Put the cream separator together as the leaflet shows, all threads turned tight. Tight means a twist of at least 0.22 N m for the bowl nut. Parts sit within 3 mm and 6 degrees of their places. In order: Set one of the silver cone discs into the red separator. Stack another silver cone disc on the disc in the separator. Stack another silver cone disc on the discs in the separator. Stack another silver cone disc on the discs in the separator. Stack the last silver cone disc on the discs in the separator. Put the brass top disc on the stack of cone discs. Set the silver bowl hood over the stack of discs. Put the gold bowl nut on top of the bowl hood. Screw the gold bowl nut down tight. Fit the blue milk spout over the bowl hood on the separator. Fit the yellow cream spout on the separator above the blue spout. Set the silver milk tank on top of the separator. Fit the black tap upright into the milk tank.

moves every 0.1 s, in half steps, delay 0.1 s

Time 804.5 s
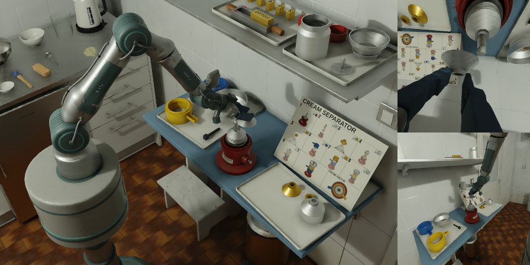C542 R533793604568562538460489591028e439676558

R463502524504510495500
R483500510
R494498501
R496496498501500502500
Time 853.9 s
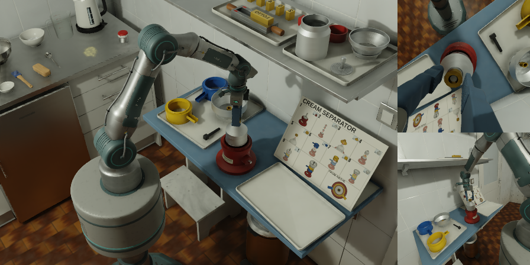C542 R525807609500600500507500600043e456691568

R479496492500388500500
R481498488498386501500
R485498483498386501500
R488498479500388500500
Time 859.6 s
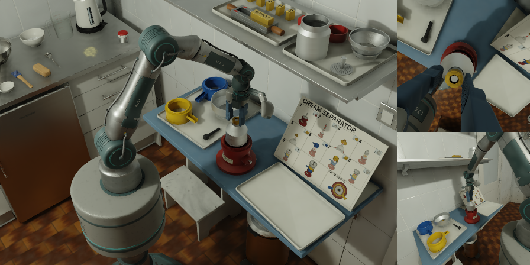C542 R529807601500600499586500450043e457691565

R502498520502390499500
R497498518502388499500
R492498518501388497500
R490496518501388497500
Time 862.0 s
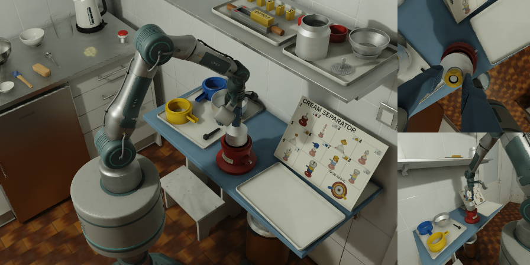C542 R524807599500600500489500401043e454689563

R506498503499454498500
R501496502500484500500
hold
R496496498500506500500
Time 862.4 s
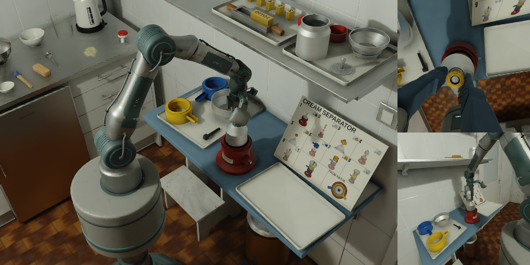C542 R525807600500600499519499402034e455690564

R492496498502530499500
R487496498502558499500
R485496502500586500500
R483496503501604502500
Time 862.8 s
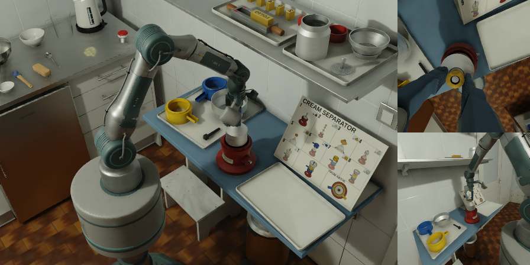C542 R524807600501600499487499401034e454689563

R483496507501610502500
R485496511503612501500
R488496512503612501500
R490496515503612501500
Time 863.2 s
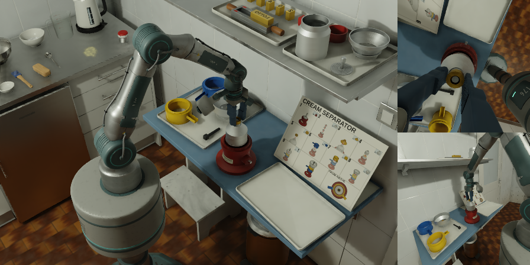C542 R521807601500600498417499444034e453689564

R495496515503612501500
R497496515503612501500
R502496515503614501500
R505496513503614501500
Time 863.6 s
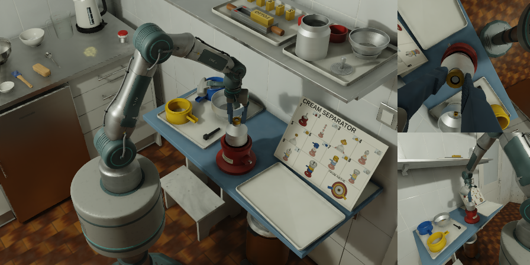C542 R520807605499600499403500526034e453689565

R507496512502612499500
R511496510502612499500
R513496506502612499500
R514496504502612499500
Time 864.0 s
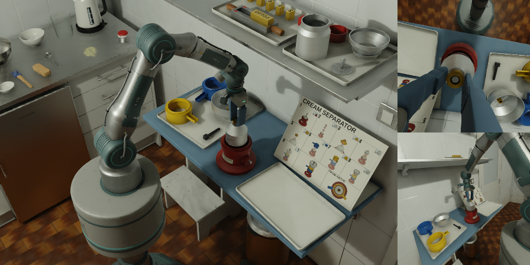C542 R523807608499600499457500590034e455690567

R513496499502612499500
R514496496502612499500
R514498492502612499500
R512498488501612497500
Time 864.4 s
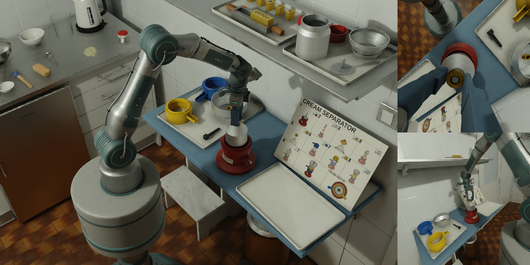C542 R526807608499600500540500591034e457692567

R508498486499612498500
R507498484500612500500
R503498482500612500500
R499498482500614500500
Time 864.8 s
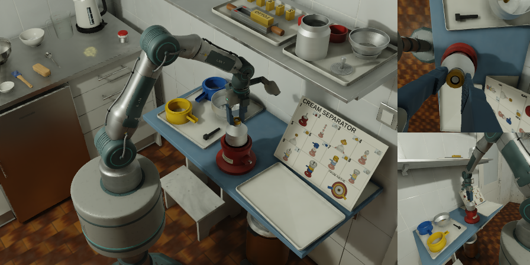C542 R529807605500600501596500529034e458692566

R496496481498612501500
R493496483498610501500
R489496485498598501500
R489496490499580503500
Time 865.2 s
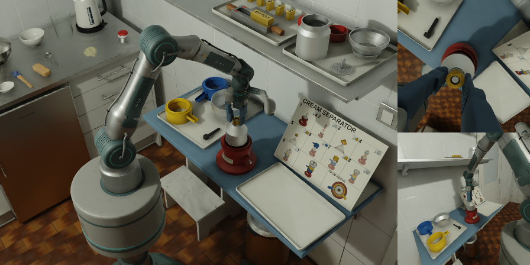C542 R528807602501600500585499448034e457691565

R491496493499546503500
hold
hold
hold
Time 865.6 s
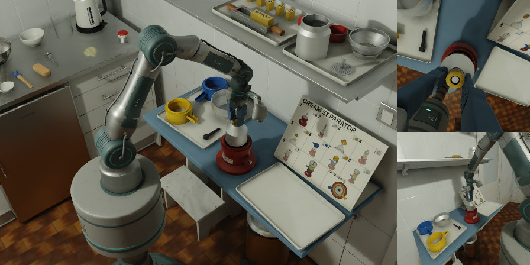C542 R527807601501600500567499425034e456690564

R498496497501500502510
R501496497501494502509
R504496500500470500500
R508500505500444500500
R506500510500418500500
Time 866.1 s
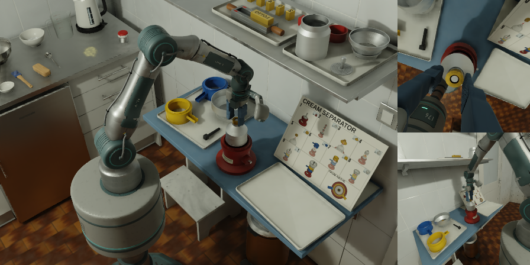C542 R528807600501600500573499432043e457691564

R506498515500398500500
R504496519500390500500
R498498520502390499500
R492498518502390499500
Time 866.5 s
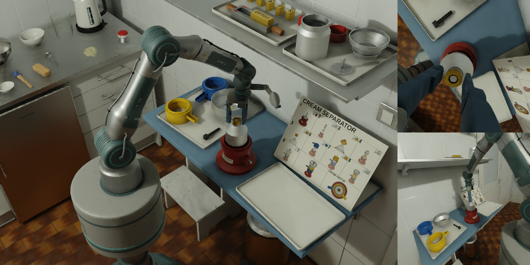C542 R530807604500600500600500498043e459692566

R489496516501390497500
R488496514502390499500
R484498512500390500500
R482498508500390500500
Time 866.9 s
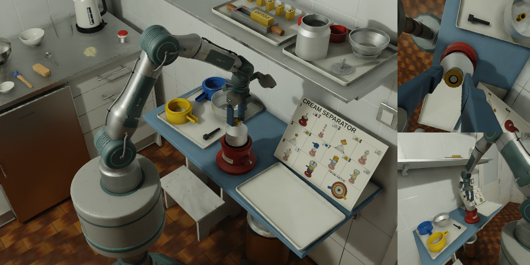C542 R528807608500600500568500573043e458692567

R480498505502390499500
R478498499502392499500
R476498495500392500500
R479496492500390500500
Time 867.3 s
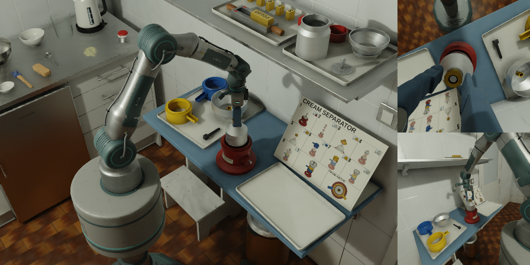C542 R524807609500600501491500600043e456691568

R481498488500390500500
R485498486498390501500
R487498482498390501500
R492496482500390500500
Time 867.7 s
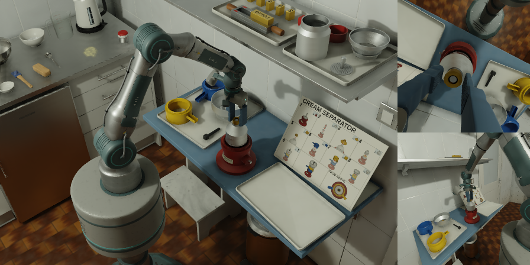C542 R520807607500600500420500560043e453689566

R495496480500392500500
R501498481500404500500
R506498487500422500460
R505498492497456499460
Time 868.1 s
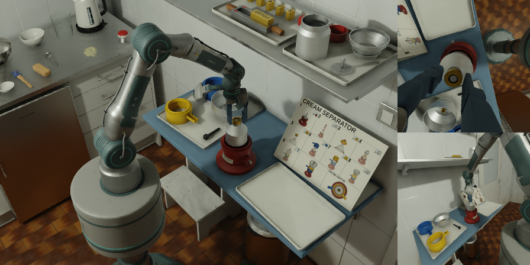C542 R519807603500600500401500484043e452688564

R501498497497486499460
hold
R497498499500506500500
R497498502500528500500
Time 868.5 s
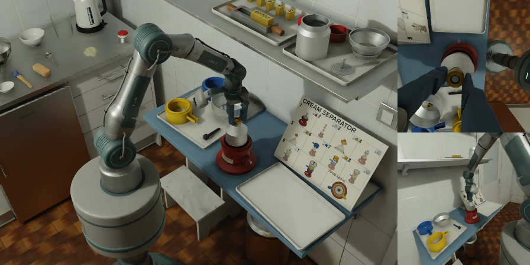C542 R520807602500600499407499465035e453689564

R497498506500554500500
R499498510500580500500
R500498512503598501500
R503498512503606501500
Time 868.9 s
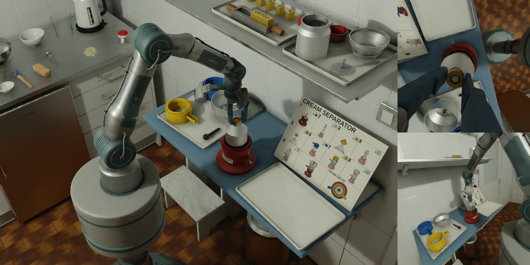C542 R520807604500600499400500502034e453689565

R505498513502606499500
R508498509502606499500
R510498508502606499500
R512498505502606499500
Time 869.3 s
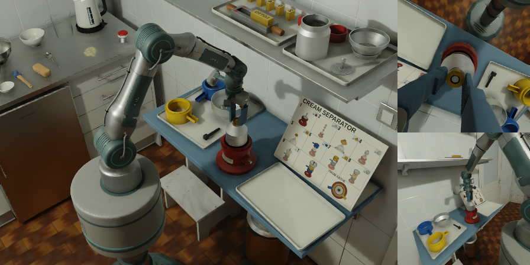C542 R522807607499600500433500574034e454690567

R513498502502604499500
R511498498502594499500
R508498498502578499500
R505498497502552499500
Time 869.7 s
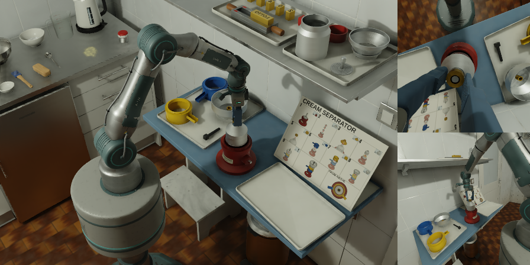C542 R525807608500600500504500600034e456691567

R501498497502532499500
R499498498500520500500
R498498497500514500500
R498498497500512500500
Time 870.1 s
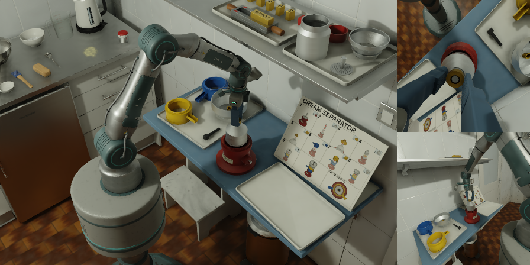C542 R526807608500600500533500595034e457692567

R498498497500512500500
R498498497500510500500
R498498497500510500500
R498498497500512500500
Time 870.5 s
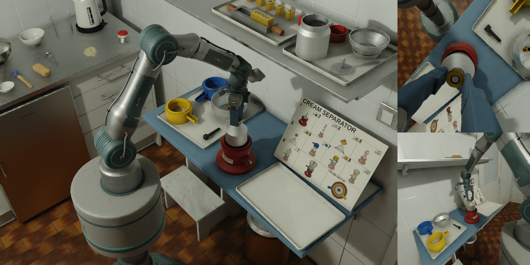C542 R526807608500600500541500591034e457692567

R498498497500512500500
R498498497500512500500
R498498497500512500500
R497498499500496500500
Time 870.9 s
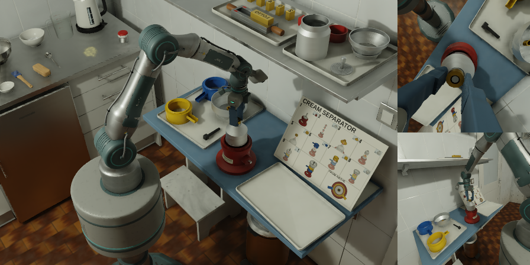C542 R527807608500600500549500587034e457692567

hold
R499498498500496500500
hold
hold
R499498498500506500500
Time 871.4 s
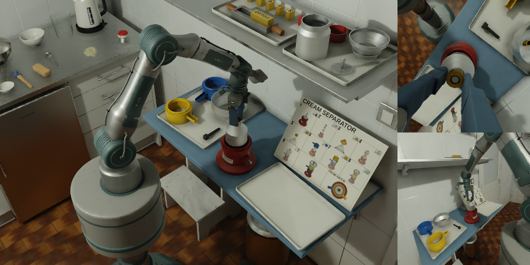C542 R527807608500600500548500588034e457692567

R501498497500516500500
R500498496500522500500
R500498496500526500500
R500498496500526500500
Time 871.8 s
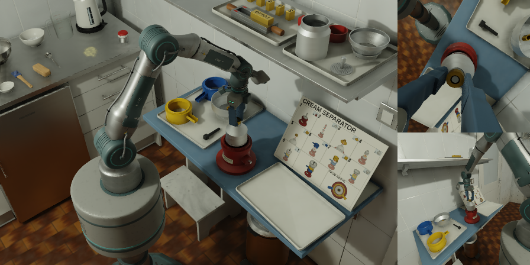C542 R527807607500600501556499583034e457692567

R500498496500522500500
hold
hold
R498498497498504501511
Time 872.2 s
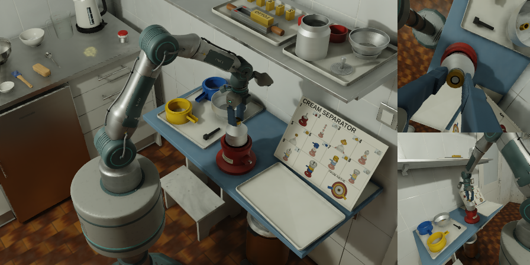C542 R527807607500600501567499574034e457692567

hold
hold
hold
R499494498
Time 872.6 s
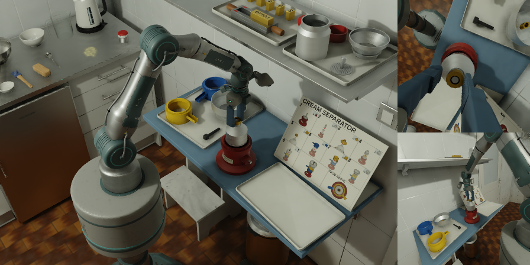C542 R527807607500600500568500573045e458692567

R500478500
R500464507501496497500
R486476539502484496500
R470500571503470494500
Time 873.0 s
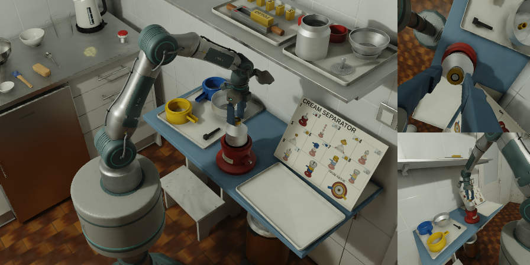C542 R528803608500600500568500574045e456691567

R462522590503464494500
R459530592503462494500
R458532590502462496500
R458532590502460499500
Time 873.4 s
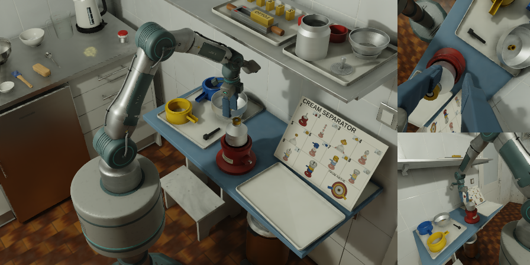C542 R521807626505600503547496588045e454693574

R460532591502460499500
R460532591502462499500
R459530589500462500500
R459530589498460501500
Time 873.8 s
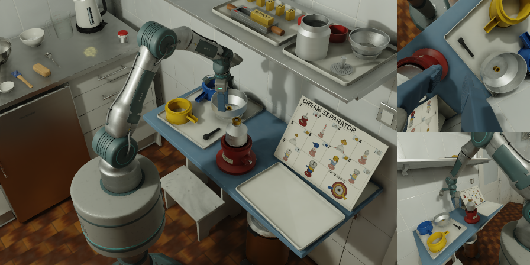C542 R512814646505600504518495598045e454698586

R460530591498462501500
R460528591498462501497
R459526589498464501497
R459524589498466501500
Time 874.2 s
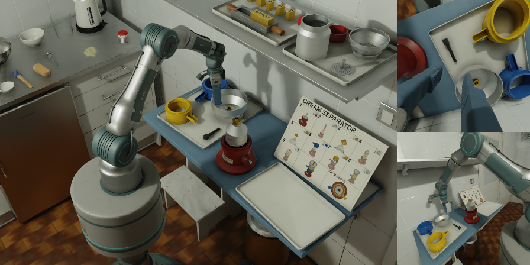C542 R504821667503600502489498599044e454707600

R460524591499466503500
R461522592499466503500
R461520592500468500500
R460520591502470499500
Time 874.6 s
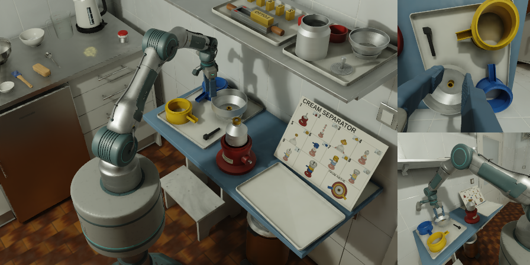C542 R495827687501600500463500593042e453720613

R460520591501470502500
R464524589501470502500
R471540573503472501500
R477554551502476499500
